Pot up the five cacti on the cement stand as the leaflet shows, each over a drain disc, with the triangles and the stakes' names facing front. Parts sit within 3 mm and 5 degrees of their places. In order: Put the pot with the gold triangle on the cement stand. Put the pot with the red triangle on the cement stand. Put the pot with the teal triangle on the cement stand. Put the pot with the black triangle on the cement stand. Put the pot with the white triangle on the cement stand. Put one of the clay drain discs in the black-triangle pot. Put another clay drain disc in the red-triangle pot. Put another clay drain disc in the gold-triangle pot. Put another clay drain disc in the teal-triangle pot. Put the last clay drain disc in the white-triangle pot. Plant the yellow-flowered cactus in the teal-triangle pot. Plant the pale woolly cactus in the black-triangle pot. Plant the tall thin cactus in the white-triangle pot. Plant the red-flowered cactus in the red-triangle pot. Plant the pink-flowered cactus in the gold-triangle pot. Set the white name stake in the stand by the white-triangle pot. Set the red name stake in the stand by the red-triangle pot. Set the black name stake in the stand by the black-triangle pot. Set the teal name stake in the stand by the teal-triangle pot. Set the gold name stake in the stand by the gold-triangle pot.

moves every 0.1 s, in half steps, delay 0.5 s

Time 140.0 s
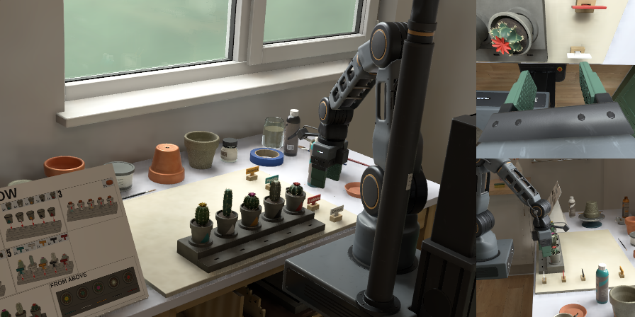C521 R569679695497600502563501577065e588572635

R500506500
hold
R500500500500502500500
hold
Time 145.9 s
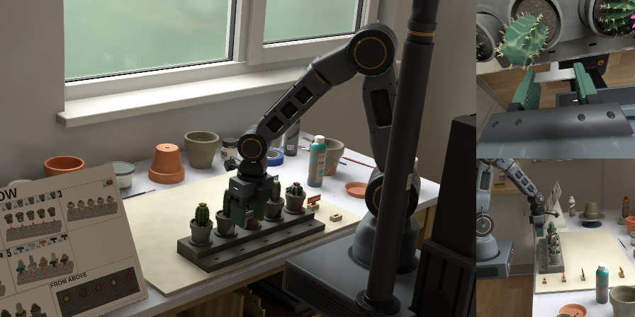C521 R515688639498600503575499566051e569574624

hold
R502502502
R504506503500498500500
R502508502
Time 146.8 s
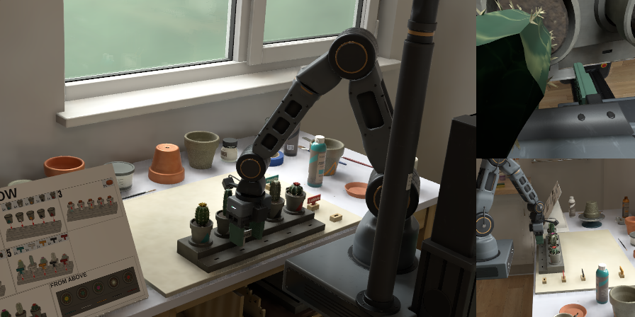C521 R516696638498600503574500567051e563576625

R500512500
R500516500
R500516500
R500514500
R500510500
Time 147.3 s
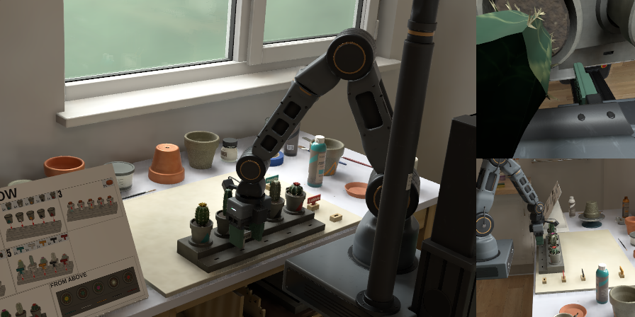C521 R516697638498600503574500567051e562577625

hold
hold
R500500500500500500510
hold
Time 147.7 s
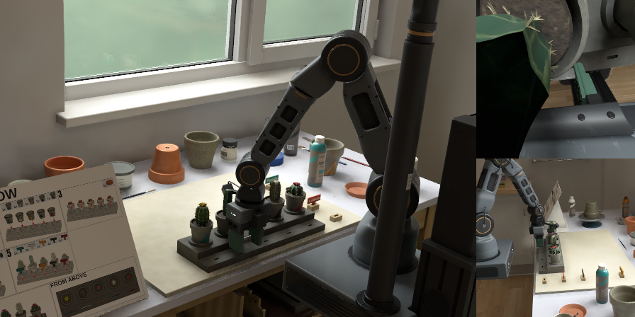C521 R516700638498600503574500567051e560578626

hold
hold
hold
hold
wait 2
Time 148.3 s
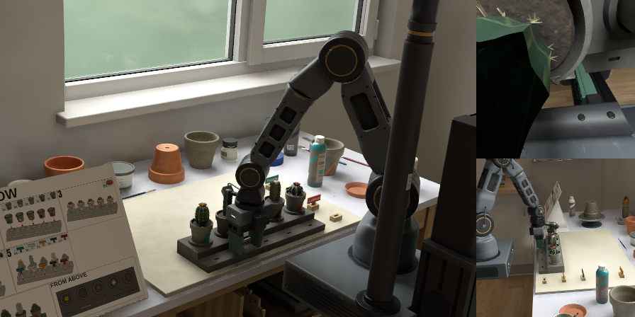C521 R516701638498600503574500567058e559579626

R500480500500500500504
R502456502
R508430510
R516416523
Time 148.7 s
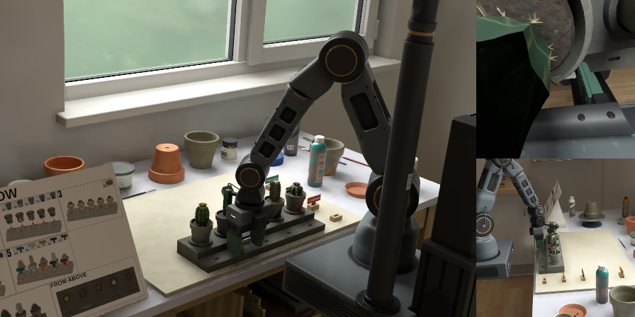C521 R516701638498600503574500567061e559579626

R527416540
R539426556
R547440567
R553450575502502500500
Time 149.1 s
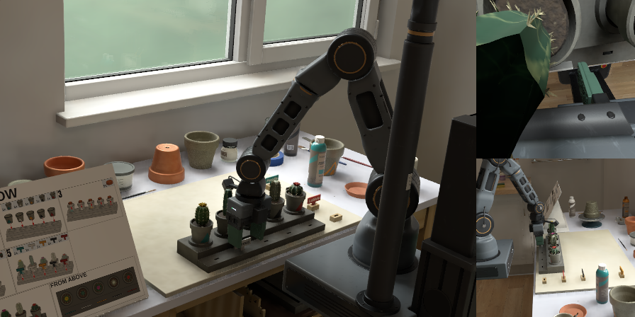C521 R516692639498600503574500567065e567575624

R557460579
R558470582
R558480586
R560488586502500500500
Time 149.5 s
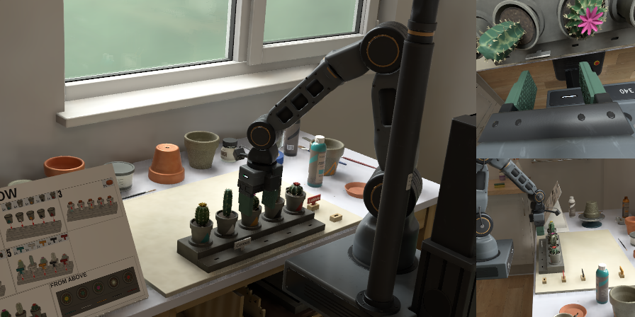C521 R524676650497600502574500567065e583571622

R559498588
R560506586
R559514588
R562520586502500500500
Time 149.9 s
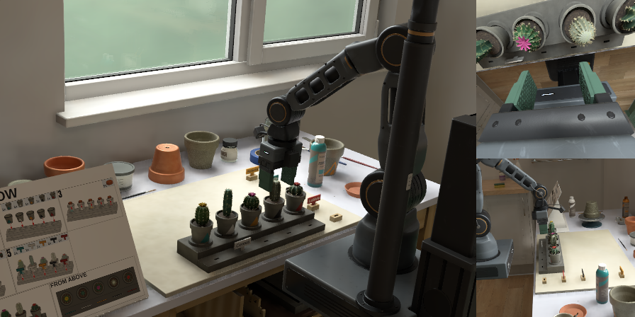C521 R536669668496600503575501567065e589570621

R558528584
R556538581
R553552577
R548562570
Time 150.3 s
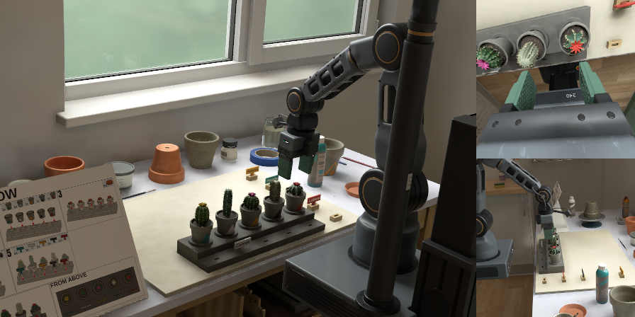C521 R548669687496600503575501567065e587571627

R539570554
R527574540502500500500
R516564523
R506546509
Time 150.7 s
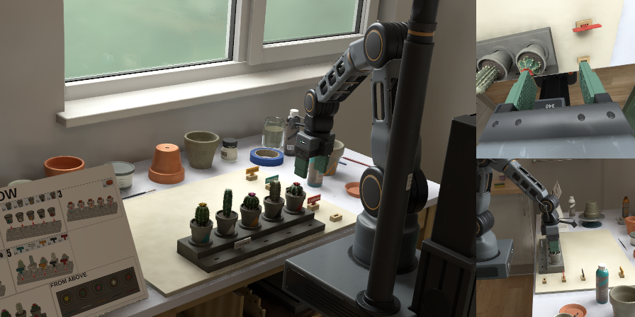C521 R560677704495600504574501567065e585574641

R502524502
hold
hold
hold
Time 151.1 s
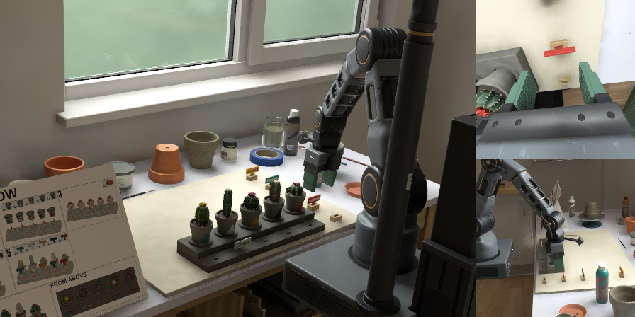C521 R566692713495600504574501567065e584580655

R499508504502502500500
R499516508
R499524508
R497528504
R498526502
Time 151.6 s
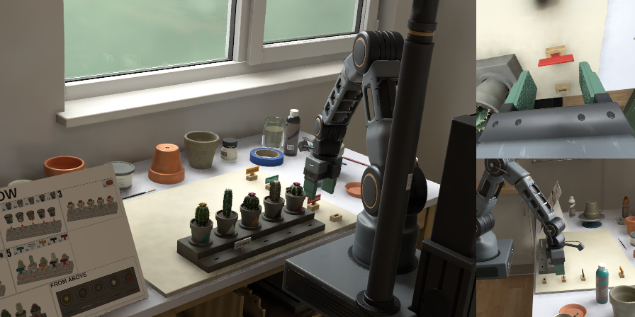C521 R566695713495600505574501567065e583582657

R500518502
R500508500
hold
hold
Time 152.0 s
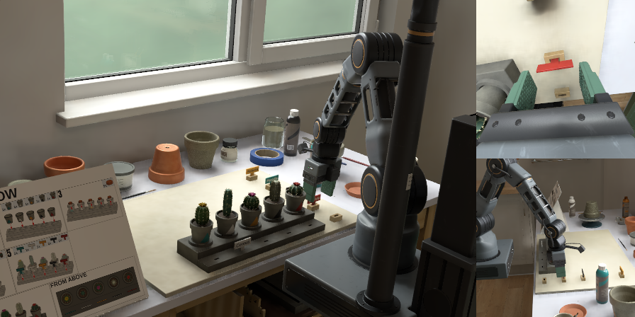C521 R566699715495600506575500566065e582584660

hold
R500500500500500500460
R500500500500500500460
R500500500500500500460
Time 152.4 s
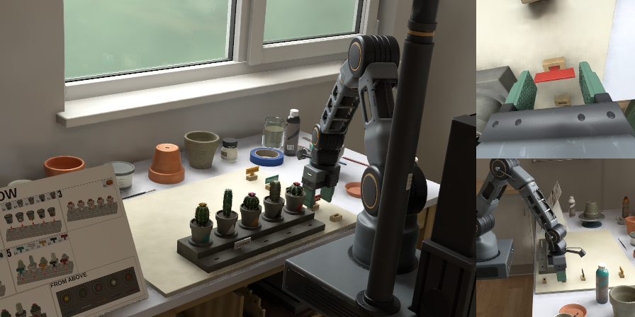C521 R566702715495600506575500566065e582585662

hold
R500500500500500500460
R500500500498500500460
R500500500500500500490
R500500500500500500490
R500488500500500500490
R500470500
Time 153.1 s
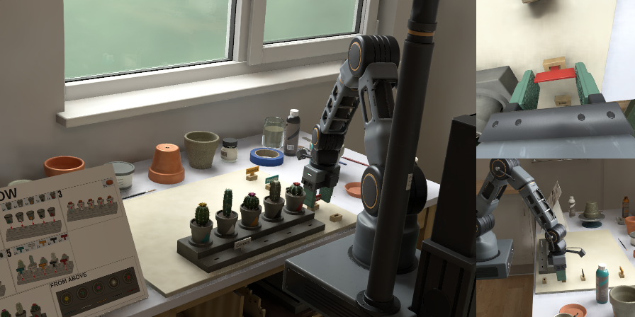C521 R566702715495600506575500566051e582585662

R506456489
R511452472
R516458446
R515470417
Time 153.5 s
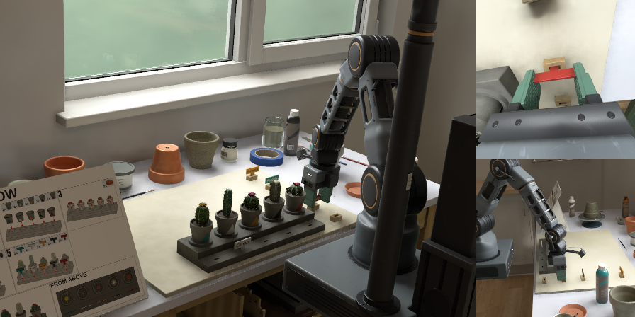C521 R566702715495600505575500566051e582585661

R506484401
R488496398
R471506403
R459512413
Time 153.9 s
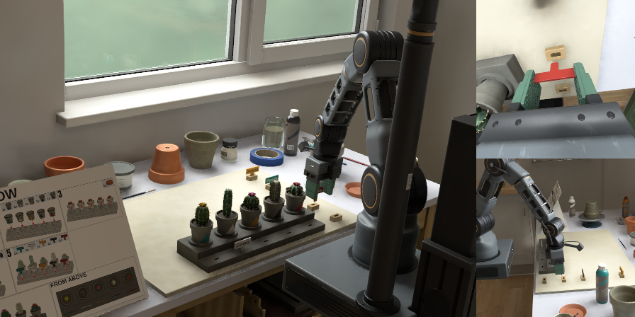C521 R567692711495600506575500566051e585578651

R460520438
R476528467
R490524488
hold
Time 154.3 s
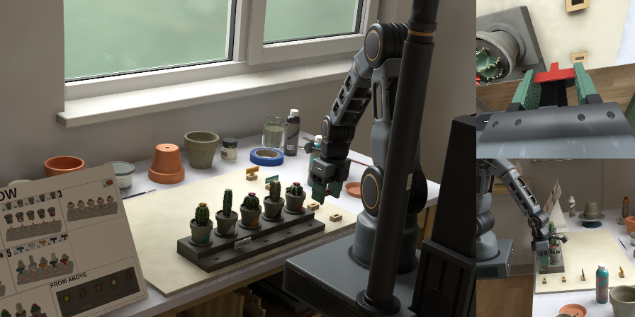C521 R568689692495600506575500566051e587574639

R498502500500498500500
hold
hold
R499502504
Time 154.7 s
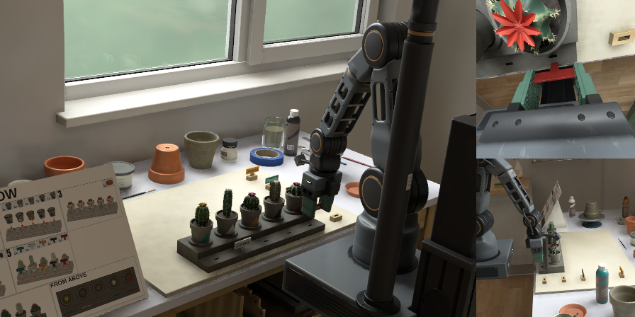C521 R561694678495600505575500566051e584573636

R497506506
R497508506
R500508502
hold
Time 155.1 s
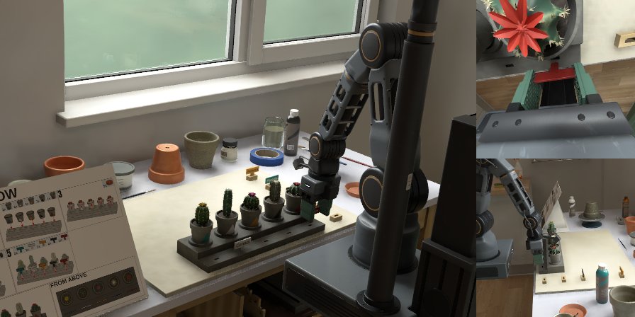C521 R560695678495600505575500567051e584573636

hold
hold
R500504500
R500510498
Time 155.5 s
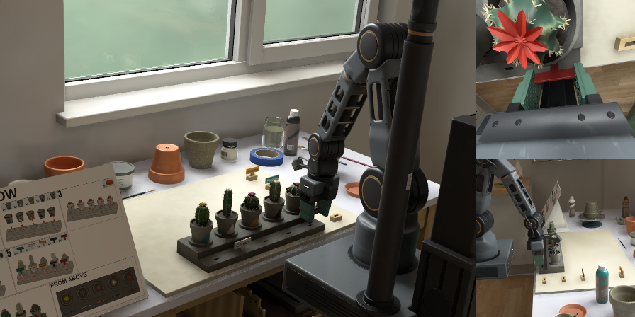C521 R560696679495600505575500567051e583574638

R500516498
R500516500
R500514500
R500510500
hold
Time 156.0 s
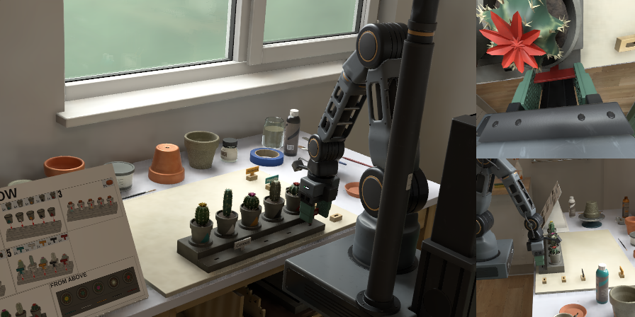C521 R560697679495600505575500567051e582574639

hold
hold
R500500500500500500510
hold
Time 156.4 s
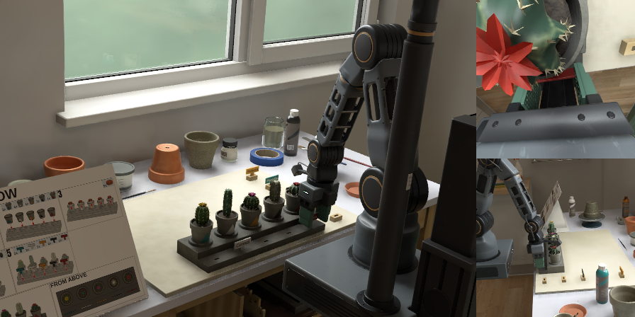C521 R560701679495600505575500567051e580575642

hold
hold
hold
hold
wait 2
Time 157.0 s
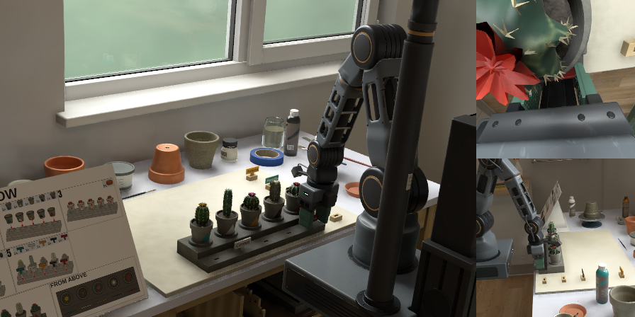C521 R560701679495600505575500567057e580575643

R500480500500500500504
R500458502
R499432506
R499416514
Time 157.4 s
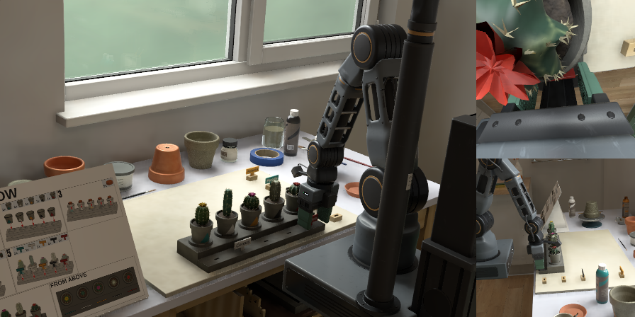C521 R560701679495600505575500567061e580575643

R497410528
R494416544
R490440565498500498500
R487466581
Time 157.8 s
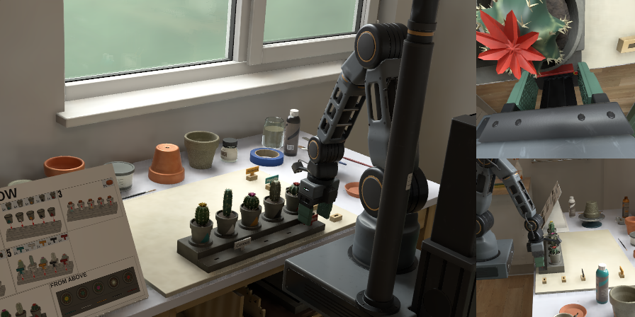C521 R560696679495600505575500567061e583574638

R485488593
R484502597498500498500
R486514597
R486526597498500500500
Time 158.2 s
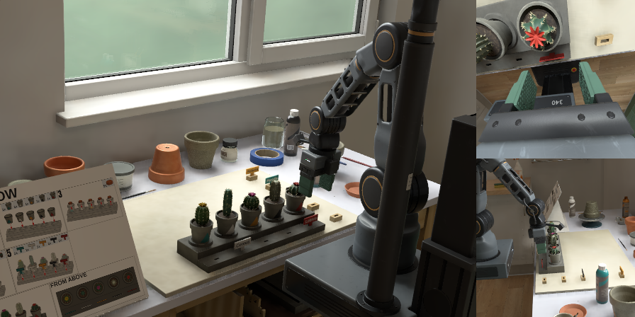C521 R559676686495600505574500567065e589571627

R487540591
R487554581500500498500
R489566563
R492570545
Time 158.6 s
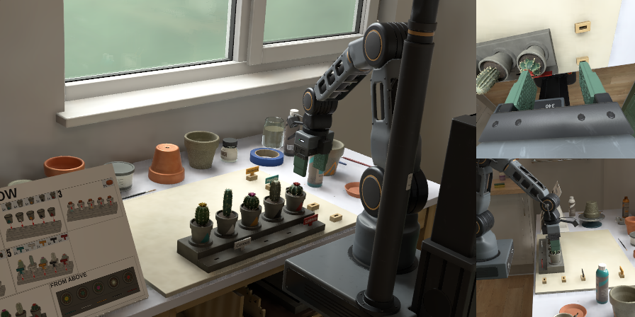C521 R556674703496600504574500567065e584574639

R497560526
R498542510
R500520502
hold
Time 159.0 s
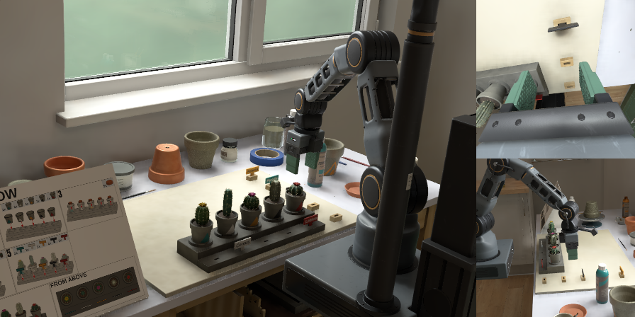C521 R553683725498600502574500567065e577585661

hold
hold
R497508504
R497516506500502500500
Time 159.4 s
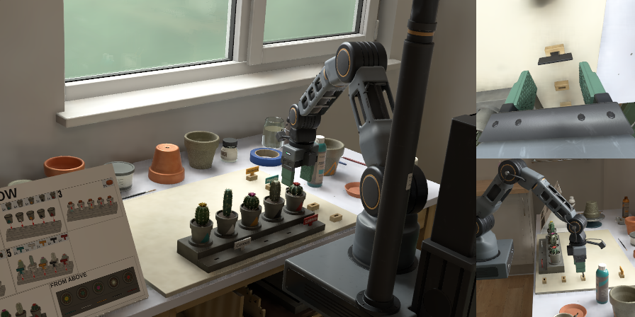C521 R552695729498600503575500567065e576591667

R499524506
R500528502
R500524500
R500516500
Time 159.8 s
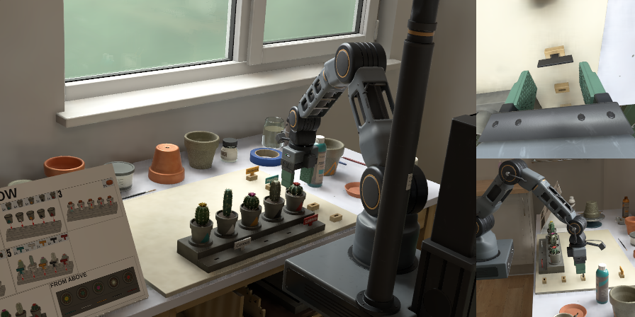C521 R552695730498600503575500567065e575591667

R500508500
hold
hold
hold
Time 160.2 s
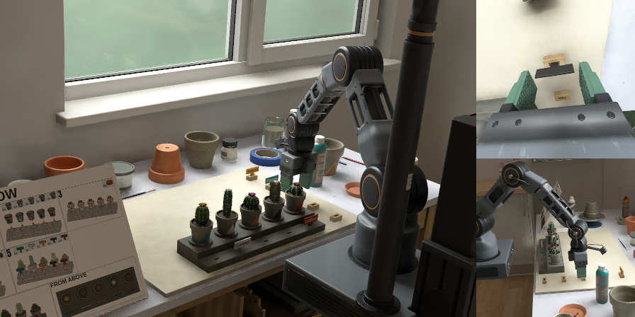C521 R551701730498600503575500566065e574594670

R500498500500500500460
R500500500500500500460
R500500500500500500460
R500500500500500500460
R500500500500500500460
R500500500500500500490
R500488500500500500490
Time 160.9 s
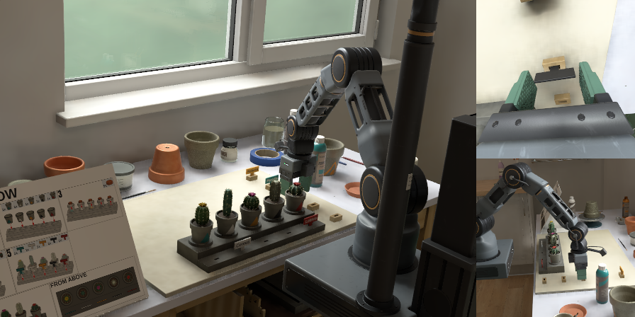C521 R551702730498600503575500566065e574594671

R500466500500500500490
R499440494
R499416482
R497408463
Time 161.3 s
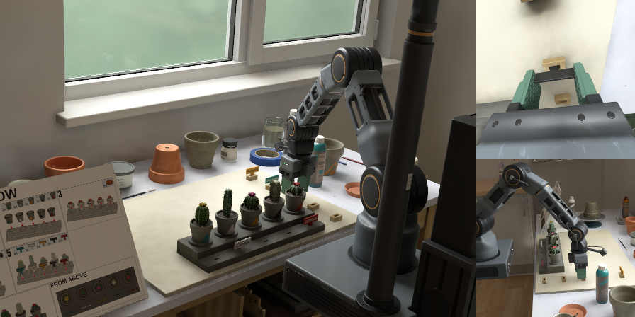C521 R551702730498600503575500566051e574594671

R494412444
R491426425
R489440413
R489454403
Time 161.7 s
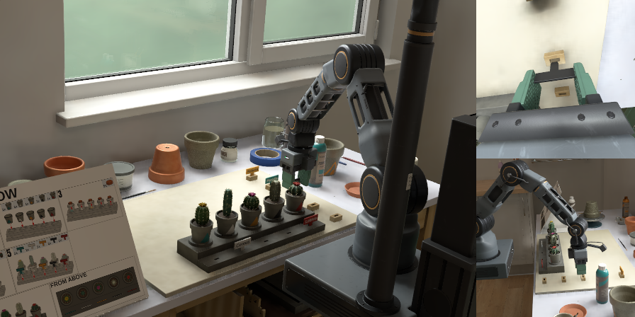C521 R551692729498600503575500566051e576588664

R490468397
R489480392
R487490392
R487502392
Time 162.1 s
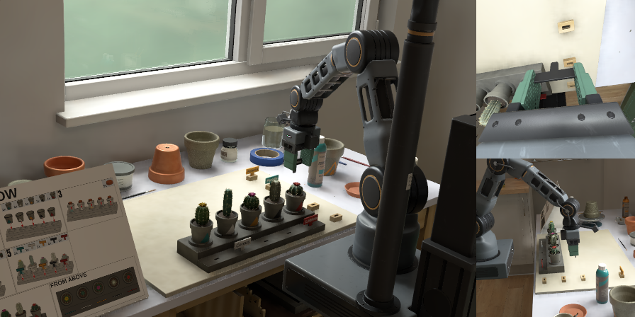C521 R550674716498600504575499566051e580577647

R489516394
R491538407
R492566423
R494586444
